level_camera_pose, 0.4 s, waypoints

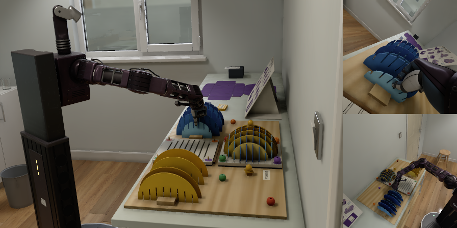R 84 593 1750, 2 100 10, 22 -10 97, 0, tips 17 33 105, 17 44 105, 5 33 54, -8 32 49, -18 32 46. Base. Camera 683, -2 30 95, 100 6 0
R521648687502600510522490597000t500500500i500500500m500500500r500500500l500500500 B500500500

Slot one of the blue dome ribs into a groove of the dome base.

R521645687502600509523490597000t500508497i500492496
